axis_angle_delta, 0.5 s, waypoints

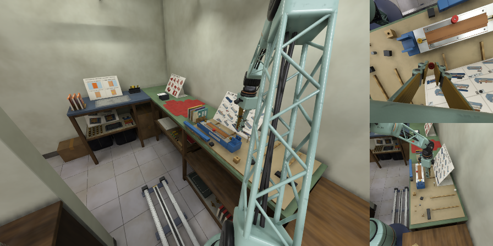R 484 -582 143, -1 1 -100, 90 -43 -2, 21. Base. Camera 56 162 648, 72 -45 -53, -53 -85 0

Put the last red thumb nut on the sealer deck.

position: 9.9 4.2 -0.3; rotation: -0.02 -0.04 1.00 20.2; gripper: 1.3
base: 0.0 0.0 0.0
